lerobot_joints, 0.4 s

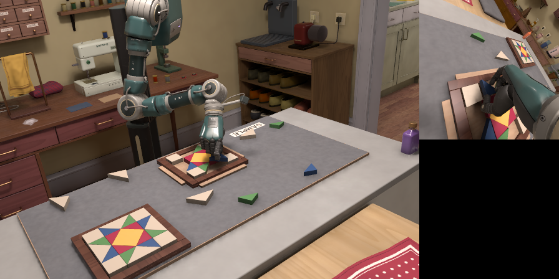R joints -14 12 10 117 -22 -98 76, 335 -365 47, 0 1 -100, 7 -100 -1, 15, tips 17 25 107, 17 67 108, 7 44 70, -10 41 62, -21 40 56. Torso joints 896. Base. Camera 631 -1502 664, -25 87 -42, 97 23 -9
{"j1.pos": -14.1, "j2.pos": 12.2, "j3.pos": 9.7, "j4.pos": 117.3, "j5.pos": -22.3, "j6.pos": -97.7, "j7.pos": 75.9, "grip.pos": 16, "thumb_x.pos": 17.2, "thumb_y.pos": 25.0, "thumb_z.pos": 107.0, "index_x.pos": 17.2, "index_y.pos": 66.8, "index_z.pos": 108.0, "middle_x.pos": 6.7, "middle_y.pos": 43.6, "middle_z.pos": 69.8, "ring_x.pos": -10.0, "ring_y.pos": 41.2, "ring_z.pos": 61.8, "little_x.pos": -21.5, "little_y.pos": 40.0, "little_z.pos": 56.1, "t1.pos": 895.6, "forward.pos": 0.0, "left.pos": 0.0, "turn_left.pos": 0.0}

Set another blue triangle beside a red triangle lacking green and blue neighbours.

{"j1.pos": -14.3, "j2.pos": 11.7, "j3.pos": 9.3, "j4.pos": 116.2, "j5.pos": -22.8, "j6.pos": -96.5, "j7.pos": 76.6, "grip.pos": 13, "thumb_x.pos": 16.9, "thumb_y.pos": 26.6, "thumb_z.pos": 106.1, "index_x.pos": 17.3, "index_y.pos": 63.6, "index_z.pos": 106.7, "middle_x.pos": 6.7, "middle_y.pos": 43.6, "middle_z.pos": 69.7, "ring_x.pos": -10.0, "ring_y.pos": 41.4, "ring_z.pos": 61.5, "little_x.pos": -21.2, "little_y.pos": 40.2, "little_z.pos": 56.3, "t1.pos": 895.6, "forward.pos": 0.0, "left.pos": 0.0, "turn_left.pos": 0.0}
